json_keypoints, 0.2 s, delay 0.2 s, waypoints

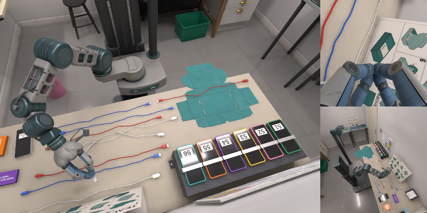R 596 -288 941, 66 39 -64, 75 -37 54, 0, tips 0 -8 158, 9 0 159, 0 8 158, -10 0 158. Base. Camera 779 -64 1668, -47 17 -86, 29 96 2
{"arm": {"points": [517.3, -334.9, 1018.1, 588.6, -284.1, 935.4, 603.7, -291.6, 946.2], "thumb": [0.0, -8.3, 158.3], "index": [9.3, 0.0, 158.6], "middle": [0.0, 8.3, 157.7], "ring": [-9.8, 0.0, 158.2]}, "base": [0.0, 0.0, 0.000]}

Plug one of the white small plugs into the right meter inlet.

{"arm": {"points": [535.9, -256.1, 1017.7, 600.9, -197.6, 935.0, 616.8, -203.3, 945.8], "thumb": [0.0, 22.6, 135.8], "index": [-33.7, 0.0, 121.2], "middle": [0.0, -33.0, 122.3], "ring": [32.5, 0.0, 122.4]}, "base": [0.1, 0.0, 0.000]}
